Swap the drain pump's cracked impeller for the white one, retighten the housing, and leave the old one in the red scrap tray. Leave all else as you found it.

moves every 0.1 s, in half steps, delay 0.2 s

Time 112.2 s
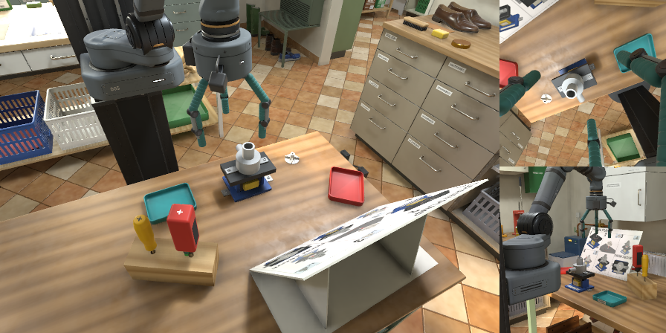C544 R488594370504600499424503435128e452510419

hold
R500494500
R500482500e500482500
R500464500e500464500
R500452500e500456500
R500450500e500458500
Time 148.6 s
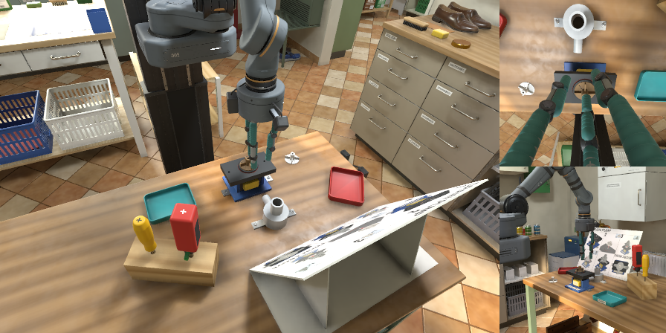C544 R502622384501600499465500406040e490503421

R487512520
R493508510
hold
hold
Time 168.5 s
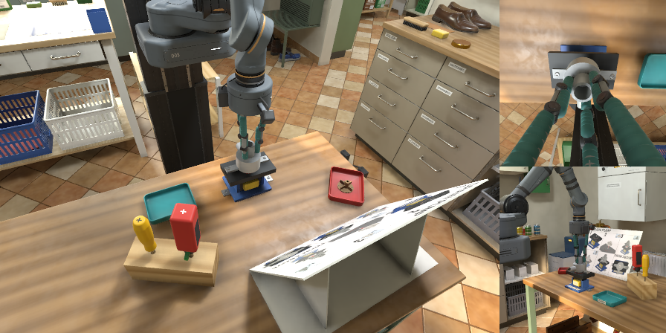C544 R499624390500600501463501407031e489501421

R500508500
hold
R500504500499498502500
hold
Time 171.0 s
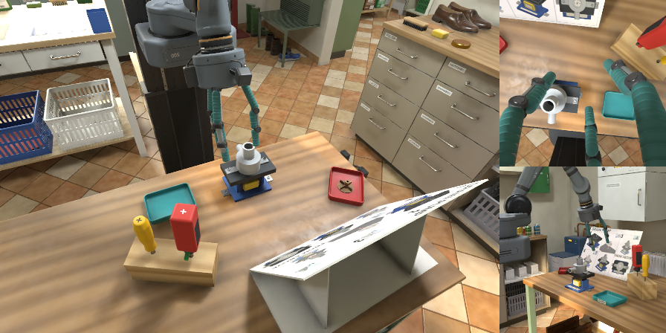C544 R487601364515592465474469408088e473490429

R459482407514488514500
R456484411527488518500
R457488421532490517500
R463492429531492511500
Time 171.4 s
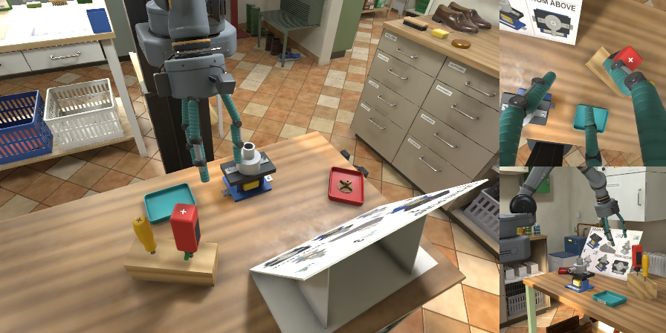C544 R478596344509595471486472405088e468497412

R469496438526494508500
R473500446523496506500
R483506457515496503500
R488514471507496500500
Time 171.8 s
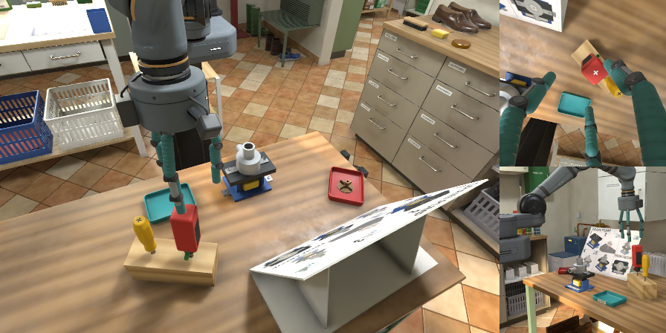C544 R469594329501600494492494400088e462515388

R496512485503498499500
hold
R504500498
hold
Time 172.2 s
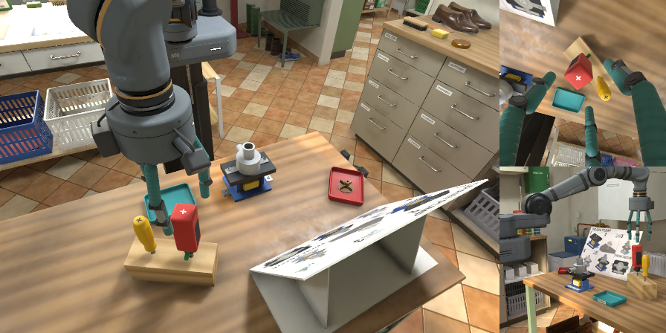C544 R467596324500600501493500400088e459524382

hold
hold
R501514503500506500500
R501528506500510500500
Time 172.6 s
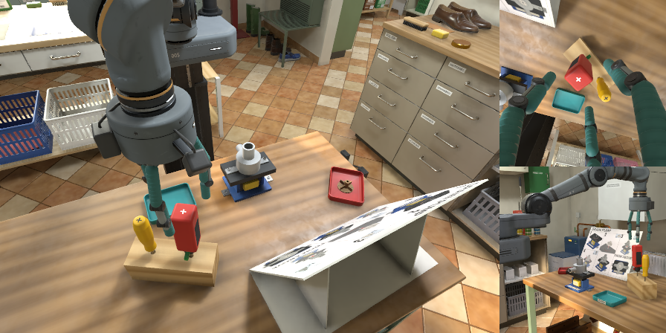C544 R467596323500600500494500400088e459524382

R502540504
R502550501
R500568500
R500582500
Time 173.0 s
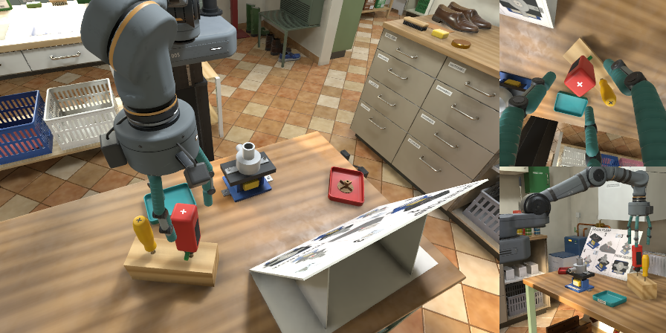C544 R467605324500600500489500401088e461525382

R500586500
R501580498
R498566499
R498554499
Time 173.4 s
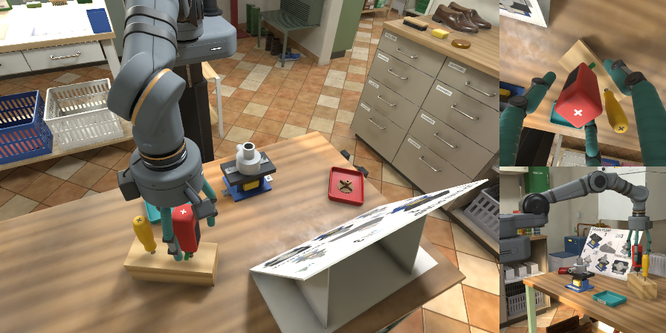C544 R467623324500600501489501401088e462533380

R500540500
R501526498
R501512498
hold
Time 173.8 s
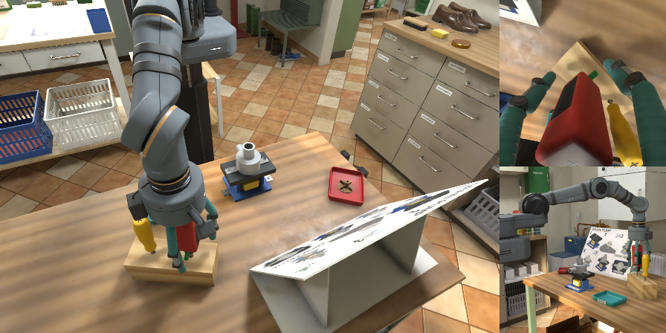C544 R467633324500600500489500401088e462538379

R500500500
R500500500500500500460
R500500500500500500460
R500500500500500500460
R500500500500500500460
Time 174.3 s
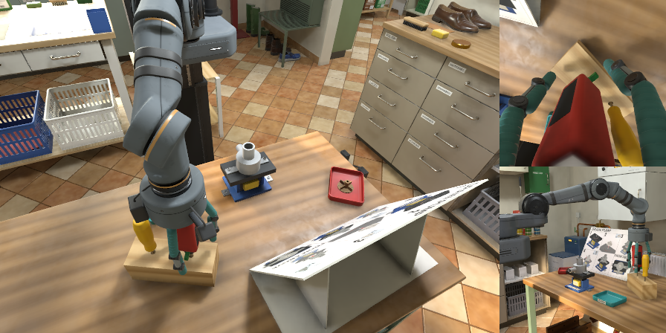C544 R467633324500600500489500401085e462538379

R500500500500500500464
hold
hold
R501500503
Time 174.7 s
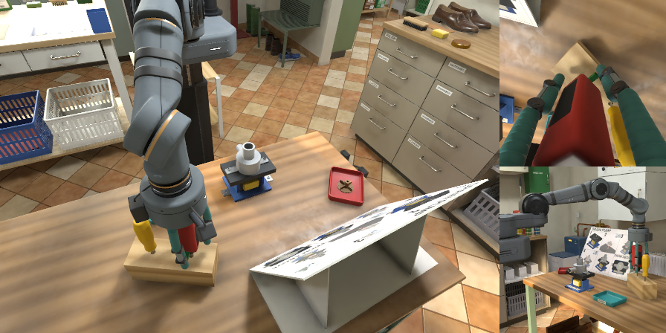C544 R467633324500600500489500401053e462538379

hold
hold
hold
hold
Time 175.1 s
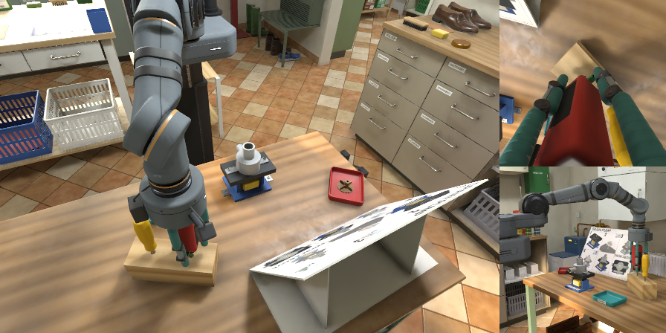C544 R467633324500600500489500401049e462538379

R501484503
R501464503
R500444500
R500432500
R499424504
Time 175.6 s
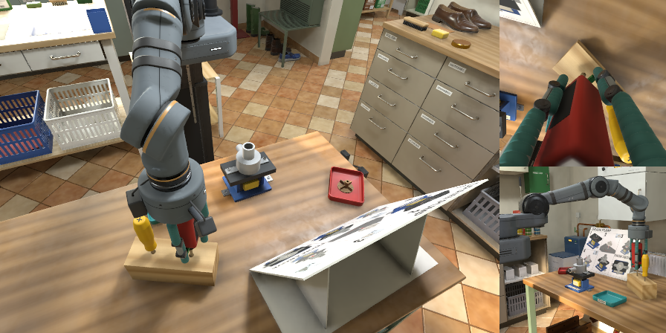C544 R467626324500600500489500401049e462534380

R502424511
R512432537
R519442565
R524454586
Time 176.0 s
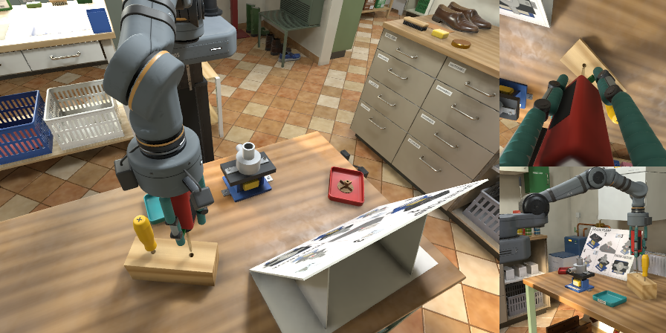C544 R468611327500600500489500401049e463522385

R528462595
R528472598
R527480600
R528486603
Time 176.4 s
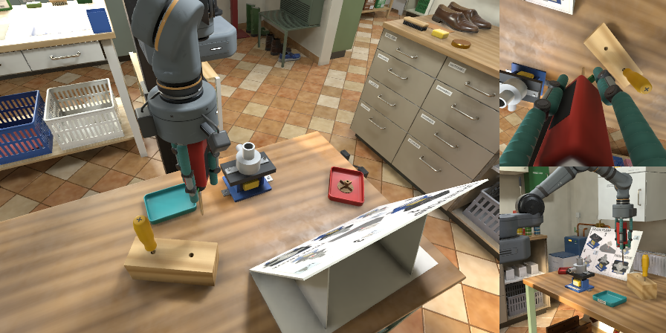C544 R474603347500600499490499401049e468505401

R529490604
R530494599
R525500592
R521506577
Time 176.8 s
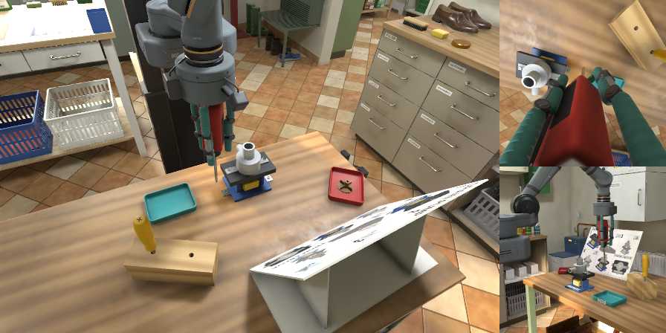C544 R481601369500600499490499401049e474494418

R517510562
R512510544
R508508527
R503504514
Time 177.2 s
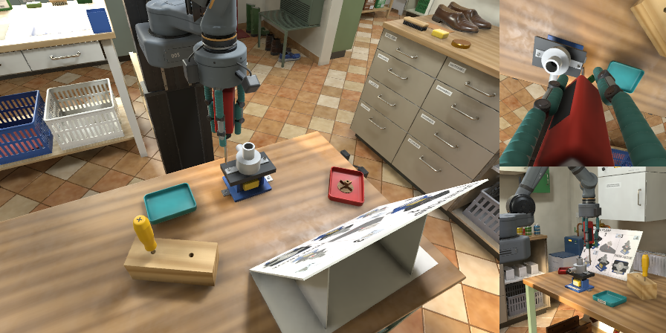C544 R485603383500600500490500401049e477491427

hold
hold
hold
R501512498504500498500
R501524496507500497500
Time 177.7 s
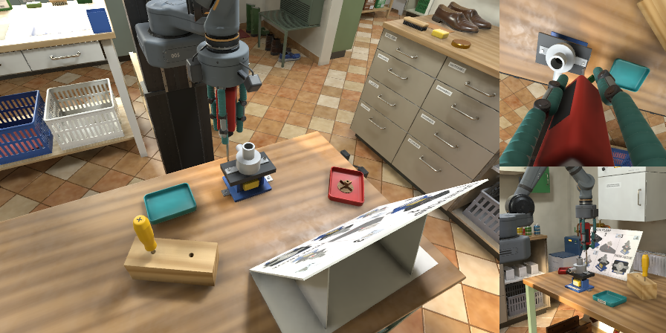C544 R485604385500600500489500401049e477491428

R499524494
R499518497501502498500
R499514502
R499512502498500499500
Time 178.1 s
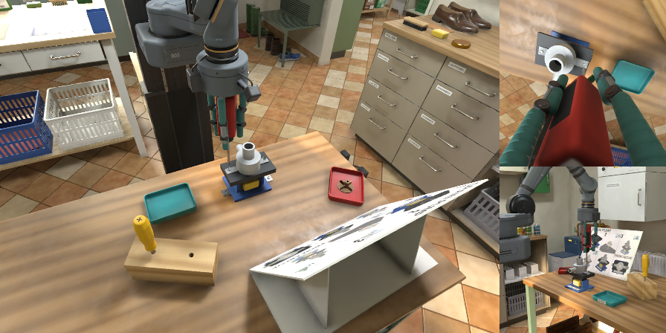C544 R485608384501600504489504401049e477494422

R500512500
R502510501
R502512501
hold
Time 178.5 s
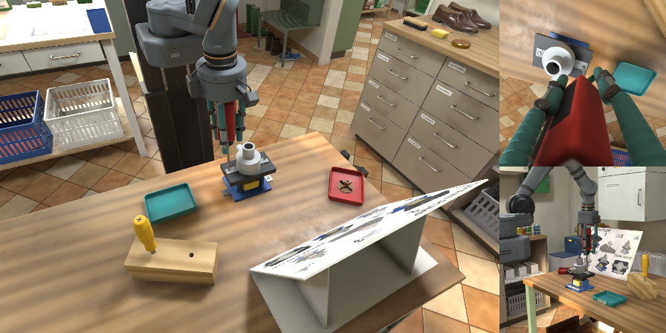C544 R485610384502600503489503401049e477494421

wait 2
R501514498
hold
R503516499
hold
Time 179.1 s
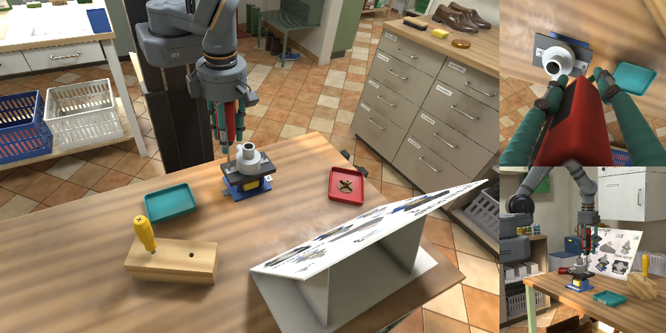C544 R485610384502600503489503401049e477494421

hold
hold
hold
hold
R501514498
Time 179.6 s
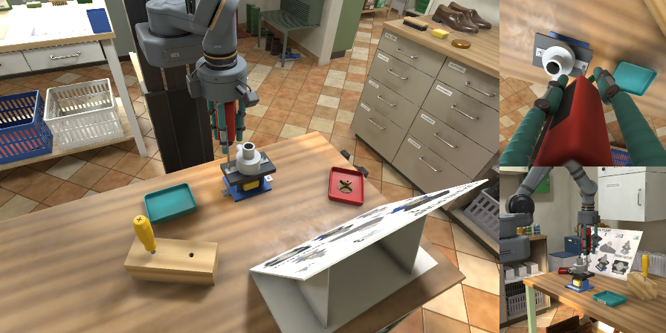C544 R485610384502600503489503401049e477494421

hold
hold
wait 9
R503506499
R503496499
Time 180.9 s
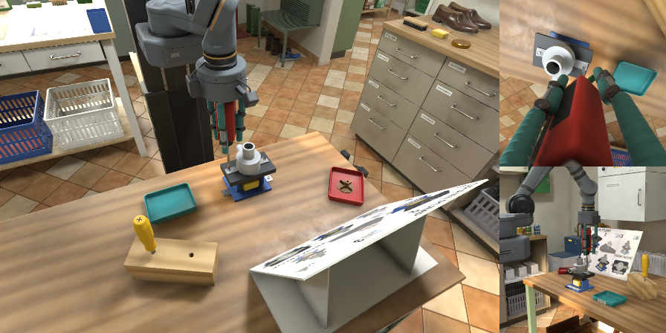C544 R485611384502600503489503401049e477494421

R503484499
R500470500
R497466501
R499472502
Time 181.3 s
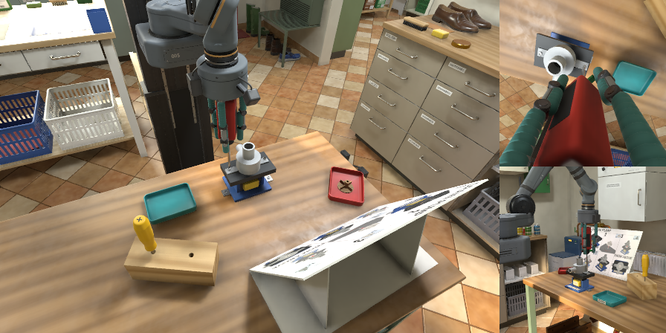C544 R485607384502600503489503401049e477493424

R500486500
hold
hold
R500498500
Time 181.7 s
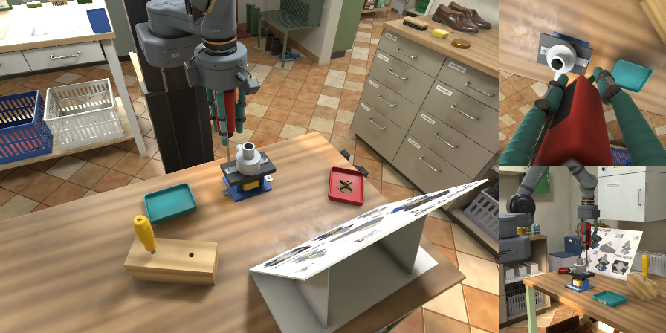C544 R485604384502600503489503401049e476492425

R500500500
R500510500
R500520500
R500522500
R499518502
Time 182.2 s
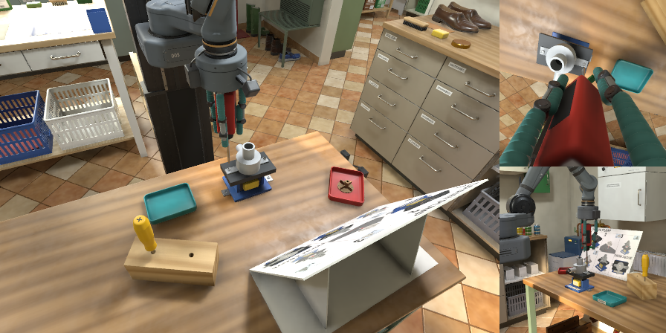C544 R485606384502600503489503401049e476492424

R499514502
R499514502
R500512500
R500510500
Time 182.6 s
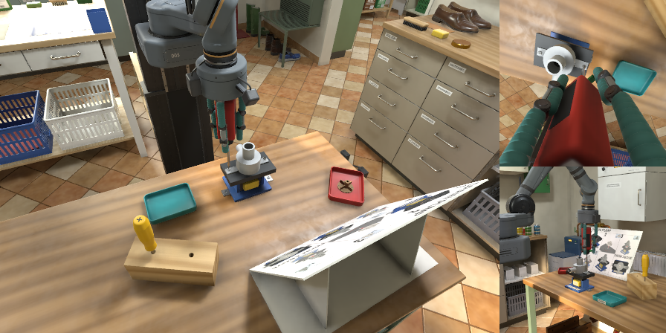C544 R485610384502600503489503401049e477494422

hold
hold
R501512498
hold
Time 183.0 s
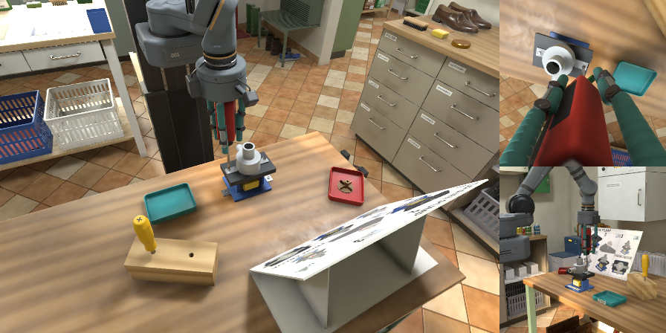C544 R485610384502600503489503401049e477494421

R500514500
hold
hold
hold
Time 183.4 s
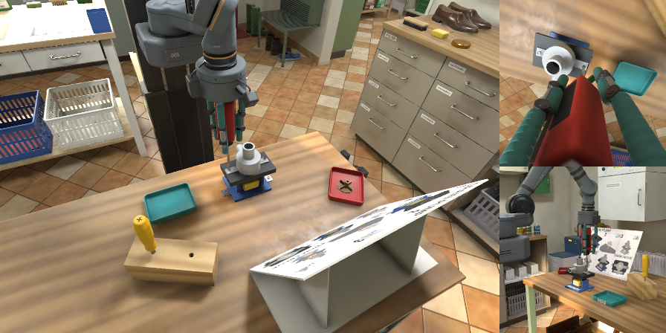C544 R485611384502600503489503401049e477494421

hold
hold
hold
hold
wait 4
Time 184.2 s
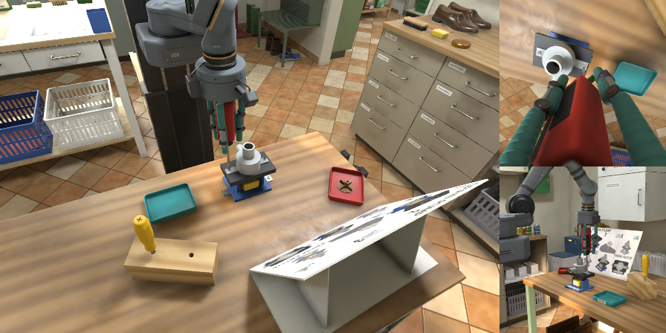C544 R485611384502600503489503401049e477494421

hold
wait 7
R501504498
R501496498
R501482498
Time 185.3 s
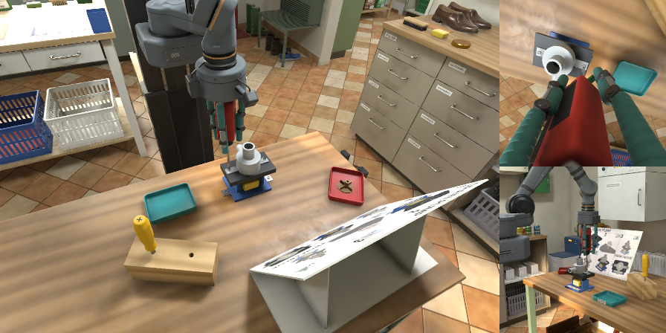C544 R485611384502600503489503401049e477494421

R500468500
R499466502
R500474500
R500486500
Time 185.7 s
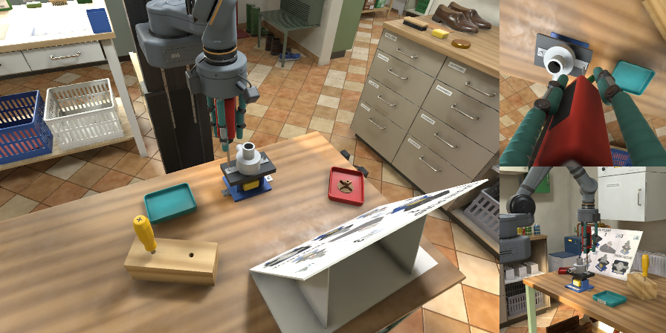C544 R485606384502600503489503401049e476492425

hold
hold
R500482500
R501468496
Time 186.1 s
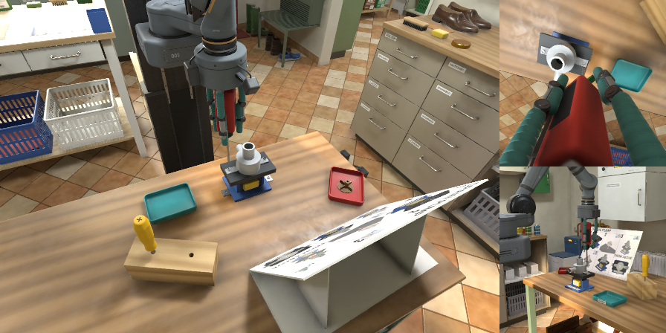C544 R485604384502600503489503401049e476491425

R495466482
R488472463
R482484437
R476496417
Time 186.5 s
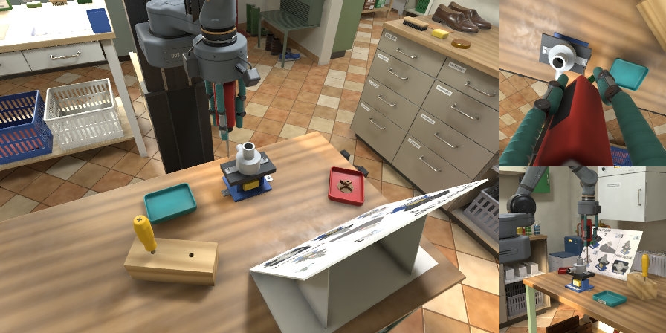C544 R484598381502600503489503401049e474490426

R473504407501498498500
R471510406
R471516406
R473520407
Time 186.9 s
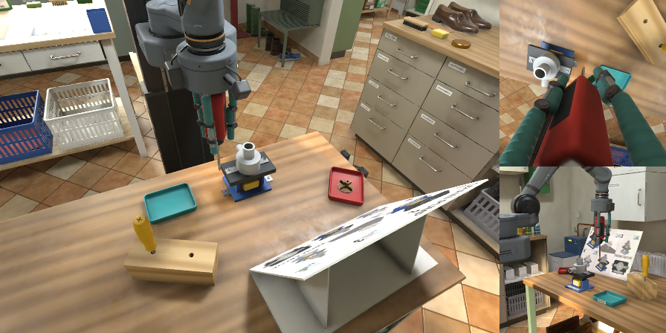C544 R479597363502600505490505401049e470498410

R473524407498498499500
R473528407
R474530413
R477530422
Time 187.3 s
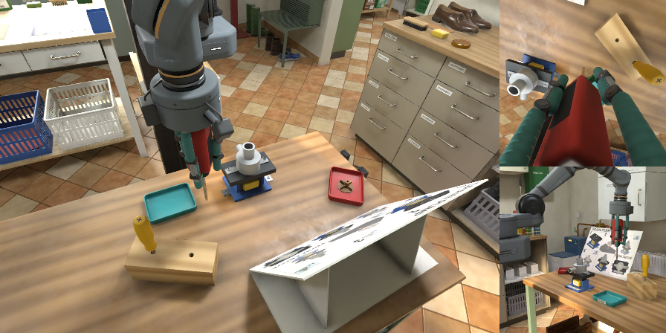C544 R473602343502600506491506401049e465512392

R483530436
R487528451
R490522464
R494514477
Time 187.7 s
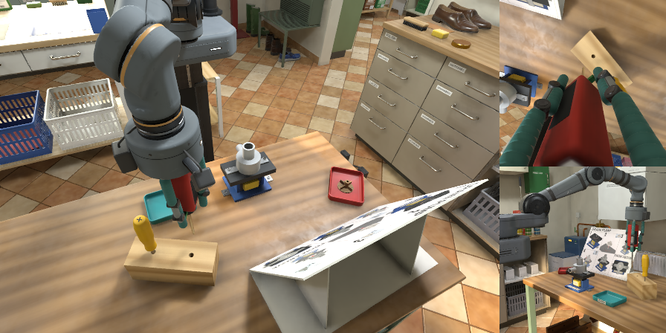C544 R468609327502600505491506401049e460528380

R498506489
hold
hold
hold
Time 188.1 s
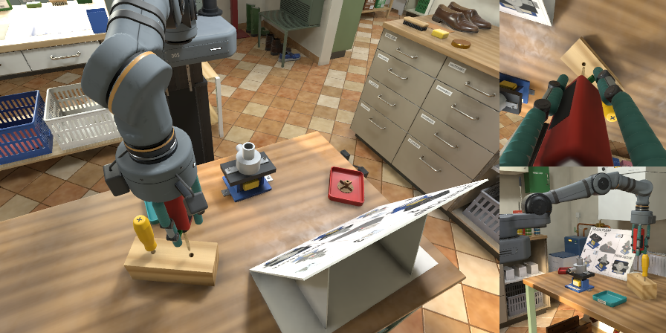C544 R467612323502600505491505401049e458533378

R502508501
R502518501
R502528501
R500532500
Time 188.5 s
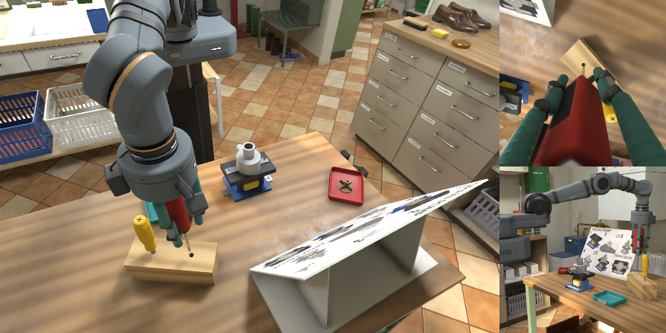C544 R467614323502600504491505401049e459533378

R499538502
R499544502
R500548500
R500548500
